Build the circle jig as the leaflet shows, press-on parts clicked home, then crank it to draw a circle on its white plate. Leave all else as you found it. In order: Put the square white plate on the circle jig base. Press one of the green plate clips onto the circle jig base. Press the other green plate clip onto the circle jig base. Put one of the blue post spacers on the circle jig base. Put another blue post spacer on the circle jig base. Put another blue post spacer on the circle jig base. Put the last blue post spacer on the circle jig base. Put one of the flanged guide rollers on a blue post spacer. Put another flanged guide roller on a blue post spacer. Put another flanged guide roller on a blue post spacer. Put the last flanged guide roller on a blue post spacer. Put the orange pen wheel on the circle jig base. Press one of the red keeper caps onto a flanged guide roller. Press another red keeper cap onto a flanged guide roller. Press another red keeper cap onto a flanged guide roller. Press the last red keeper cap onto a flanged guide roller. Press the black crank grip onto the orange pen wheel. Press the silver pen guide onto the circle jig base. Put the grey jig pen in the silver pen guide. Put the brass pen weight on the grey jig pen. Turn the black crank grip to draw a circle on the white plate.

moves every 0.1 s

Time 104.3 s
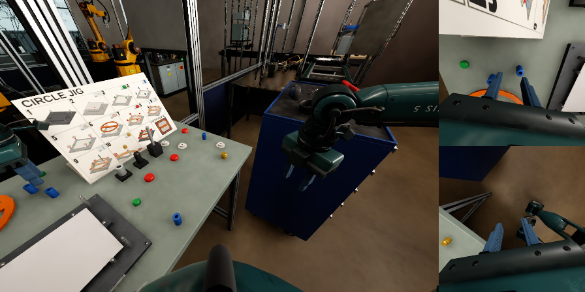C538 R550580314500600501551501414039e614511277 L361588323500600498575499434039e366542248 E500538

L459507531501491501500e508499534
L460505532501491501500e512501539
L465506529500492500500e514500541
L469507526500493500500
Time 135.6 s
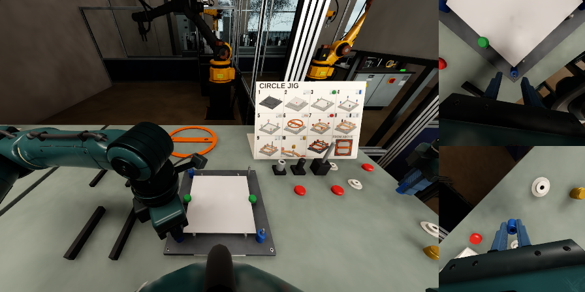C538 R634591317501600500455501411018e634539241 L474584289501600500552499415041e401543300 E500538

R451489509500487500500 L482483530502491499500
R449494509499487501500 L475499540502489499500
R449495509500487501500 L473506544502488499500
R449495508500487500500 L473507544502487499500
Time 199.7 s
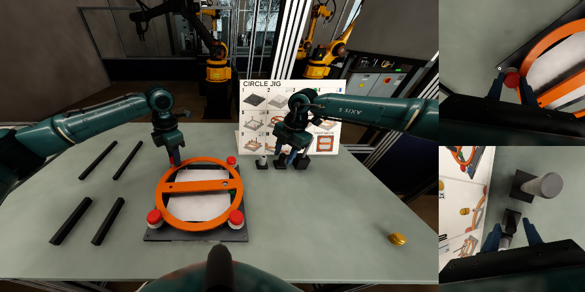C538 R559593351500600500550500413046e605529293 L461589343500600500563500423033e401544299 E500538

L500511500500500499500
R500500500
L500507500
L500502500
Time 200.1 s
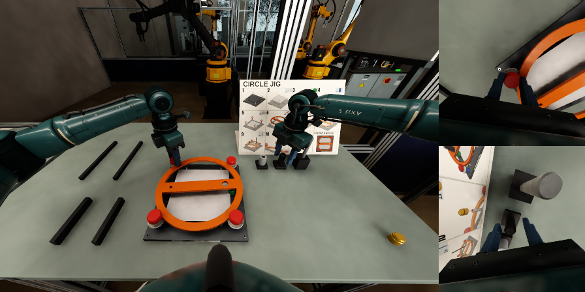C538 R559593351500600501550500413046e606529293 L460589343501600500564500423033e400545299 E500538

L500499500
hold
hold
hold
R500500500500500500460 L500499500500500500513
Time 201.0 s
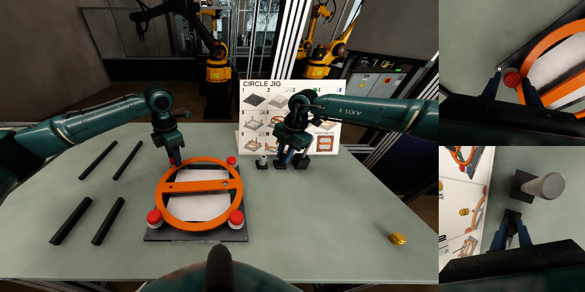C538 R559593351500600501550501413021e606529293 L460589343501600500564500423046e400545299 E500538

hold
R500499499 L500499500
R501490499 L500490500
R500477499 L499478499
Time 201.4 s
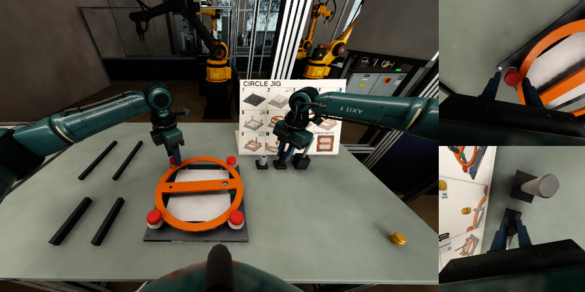C538 R559590351500600501550500413020e606529293 L460586343501600500564500423046e400544299 E500538

R494466496 L491474492500491500500
R484461494e498492499 L480478482499479500500e481488487
R470471489e487482505 L472484476500471500500
R458486485 L470488473500468500500
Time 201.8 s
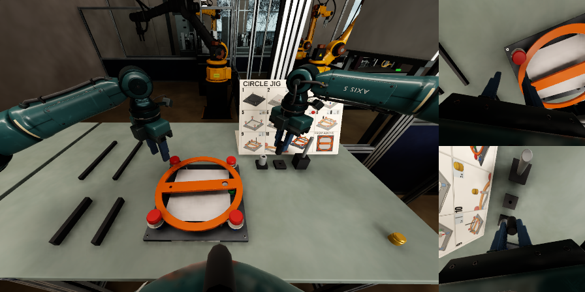C538 R549577348500600501550500413020e603523294 L451577335501600501585499448046e393539294 E500538

R452495483 L469491473499468500500
R451499483 L470491473499468500500
R451500482 L470490473500467500500
R452500482 L469490473500467500500
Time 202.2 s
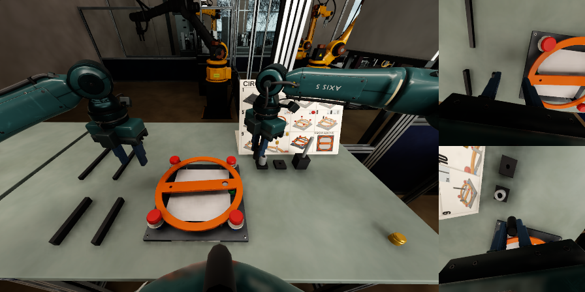C538 R528576340500600501550500413020e592519299 L438572323501600501600499495046e381538282 E500538

R452500482e471493512 L469491472499468500500
R451500482e466492512 L470491473499468500500
R451500483e464494511 L470491473499468501500
R452500483 L470491473499468501500
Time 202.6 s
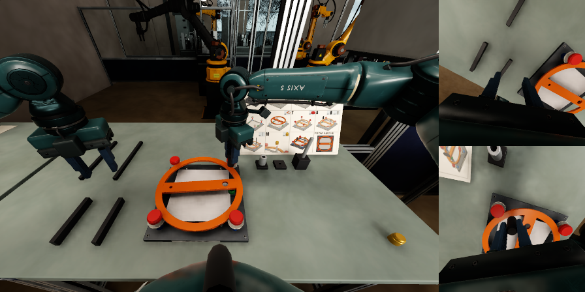C538 R506576332500600500550500413020e578517305 L425569311500600500590500543046e372538266 E500538

R452500482 L470490474500468500500
R452500482 L471491474500469500500
R452500482 L476493479499475500500
R452500483 L483495486499482500500
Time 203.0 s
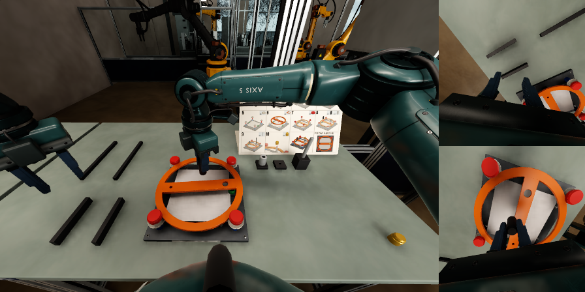C538 R485576324500600500550500413020e560516307 L413565301501600500565499576046e366538251 E500538

R452500483 L491497492499490500500
R454500484
R463500487
R474500490
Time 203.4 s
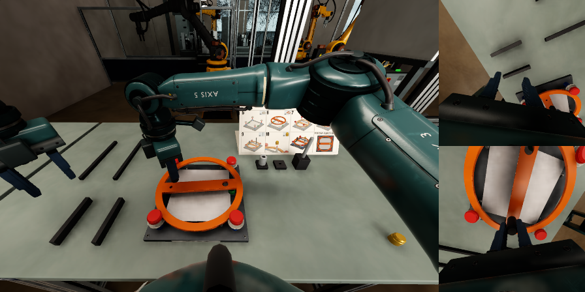C538 R467576318500600500550500413020e542517306 L412564299501600500561500579046e366538248 E500538

R486500495e488497496
hold
R500499500
hold
R500500500
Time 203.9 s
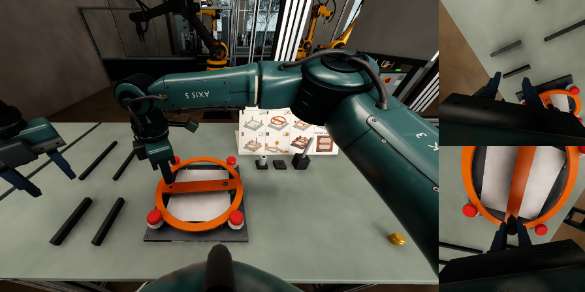C538 R464576317500600500550500413020e538516305 L412564299501600500561500579046e366538248 E500538

R500506500
R499512500
R499514500
R499512500
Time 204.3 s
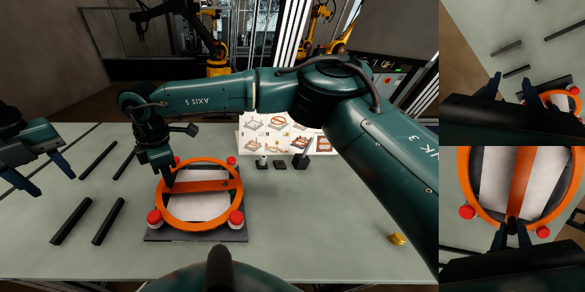C538 R464580317500600500550500413020e538518306 L412564299501600500561500579046e366538248 E500538

R500511500
R500512500
R500508500
hold
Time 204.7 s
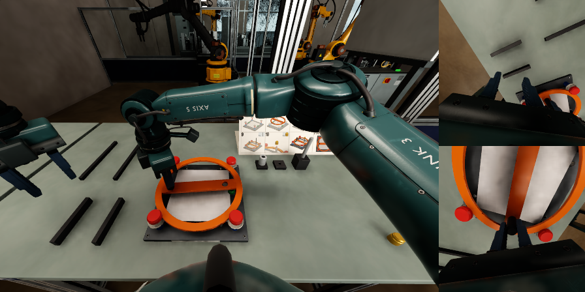C538 R464583317500600501550501413020e537519306 L412564299501600500561500579046e366538248 E500538

R500503500
R500498500499500500500
R500497500
hold
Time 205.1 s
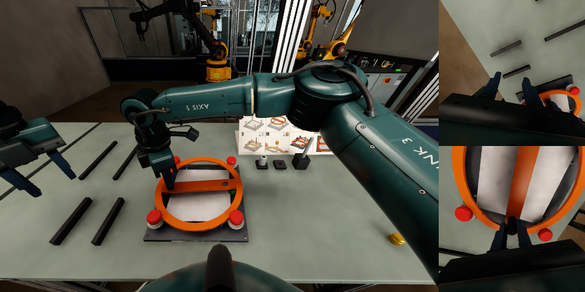C538 R464583317500600500550500413020e538519306 L412564299501600500561500579046e366538248 E500538

hold
R501498500500500499500
hold
hold
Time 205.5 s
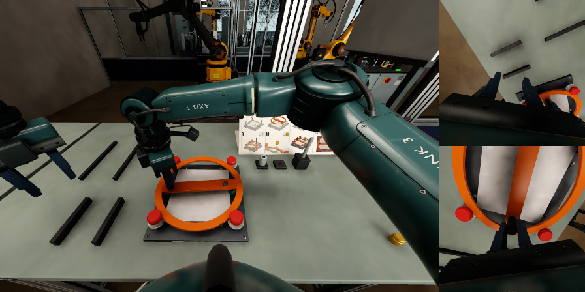C538 R464583317500600500549500413020e538519306 L412564299501600500561500579046e366538248 E500538

R500500500500500500500
hold
hold
hold
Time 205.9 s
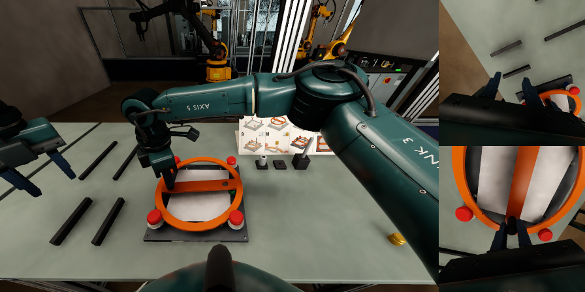C538 R464583317499600500549500413020e538519306 L412564299501600500561500579046e366538248 E500538

R500499500500500500523
hold
hold
hold
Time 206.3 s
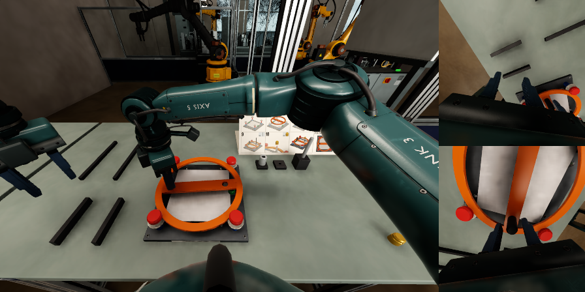C538 R464582317499600500549500413043e538519306 L412564299501600500561500579046e366538248 E500538

hold
R500492500500500499500
R501478500
R512477505
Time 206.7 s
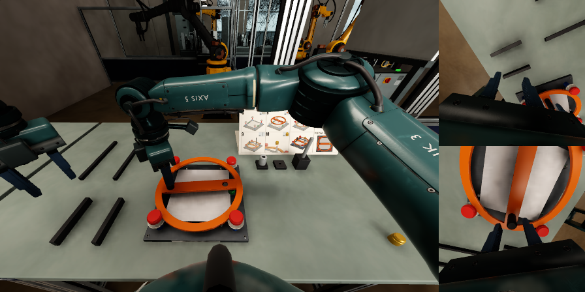C538 R465576317500600500550500413043e538517305 L412564299501600500561500579046e366538248 E500538

R531487514
R544497520
R548502522
R549505522
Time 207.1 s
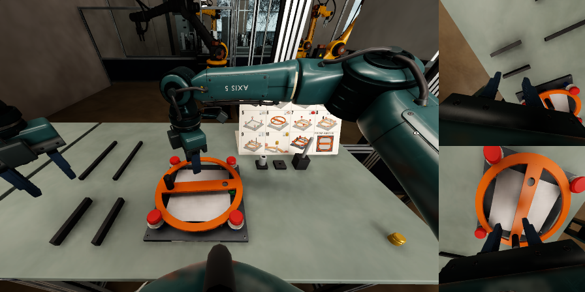C538 R484575326500600500549500413043e554516307 L412564299501600500561500579046e366538248 E500538

R550506522
R550506522
R549505522
R549505522e536503493
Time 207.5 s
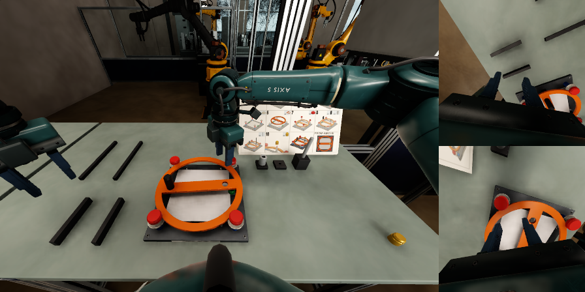C538 R506578336500600500549500413043e572518307 L412564299501600500561500579046e366538248 E500538

R549505523500500500500
R549505523
R549506522
R549506522
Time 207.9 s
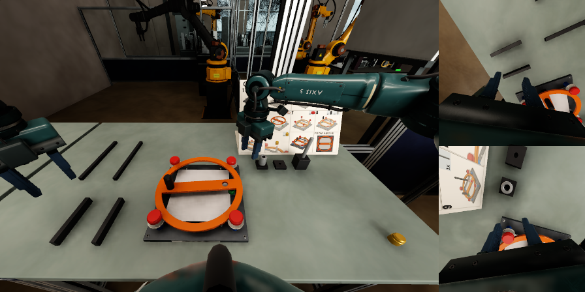C538 R527580346499600500550501413043e587521303 L412564299501600500561500579046e366538248 E500538

R548507522
R536511516
R520517509
R508515504
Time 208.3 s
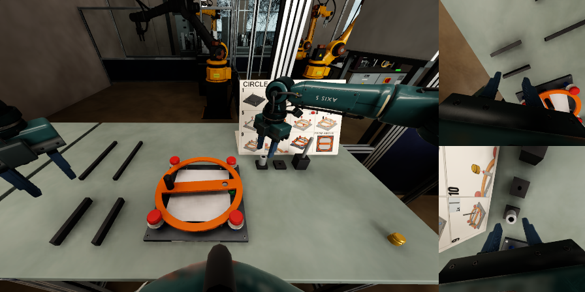C538 R541586351500600500550500413043e595525300 L412564299501600500561500579046e366538248 E500538

hold
hold
R500499500
hold
R500502500
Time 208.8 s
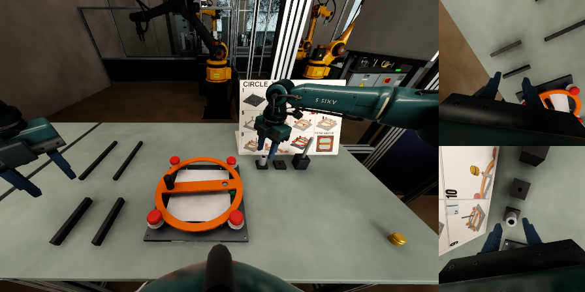C538 R541587352500600500549500413043e595526300 L412564299501600500561500579046e366538248 E500538

R500511500
R500520499e500505501
R500522499
R499517499
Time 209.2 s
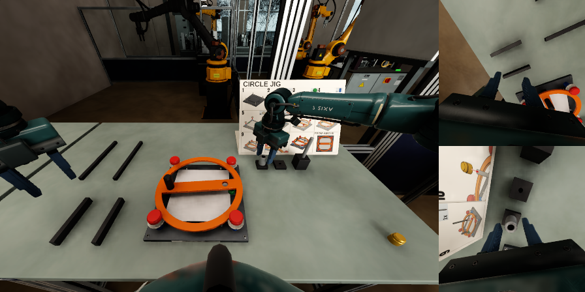C538 R541594351500600500549500413043e595528300 L412564299501600500561500579046e366538248 E500538

R499509500
R500503500
hold
hold
R500500500500500500460
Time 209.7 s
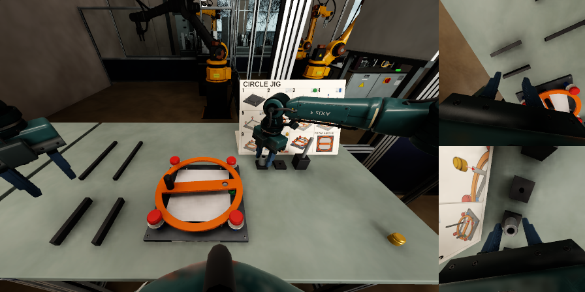C538 R541596351500600500549500413043e595529301 L412564299501600500561500579046e366538248 E500538

R500500500500500500460
R500500500500500500460
R500500500500500500466
hold
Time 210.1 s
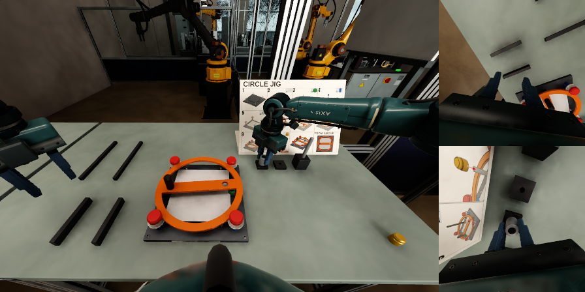C538 R541596352500600501549501413025e595529300 L412564299501600500561500579046e366538248 E500538

hold
R501497499
R501485499
R498473497
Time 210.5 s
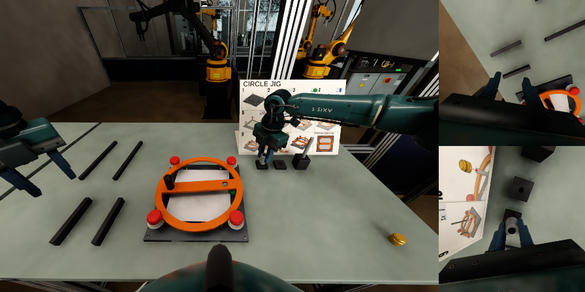C538 R541592351500600500549500413025e595528300 L412564299501600500561500579046e366538247 E500538

R487468488
R475471478
R466481471
R461491467
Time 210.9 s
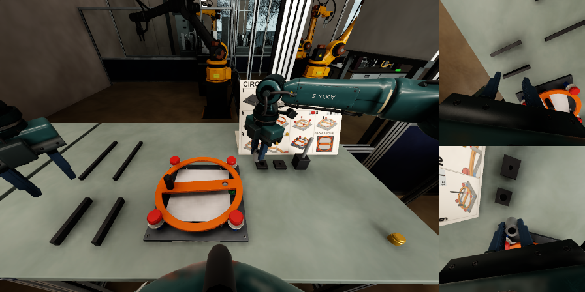C538 R529582341500600501549501413025e593522300 L412564299501600500561500579046e366538248 E500538

R459495465e483488505
R459495464
R460495464
R462496467
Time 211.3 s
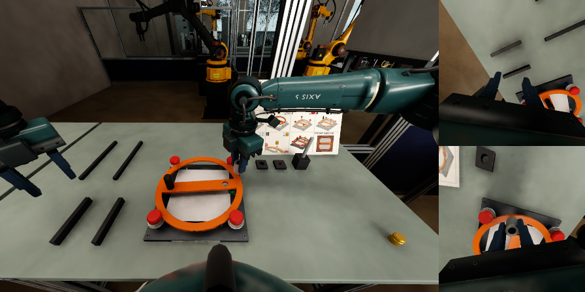C538 R511579326500600501549501413025e584518303 L412564299501600500561500579046e366538248 E500538

R470497475
R480498482
R491499491
hold
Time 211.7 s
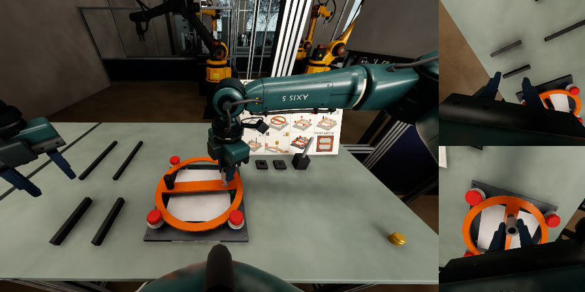C538 R504579319500600500549501413025e577516305 L412564299501600500561500579046e366538248 E500538

hold
hold
R500501501
R499506502
R498512502
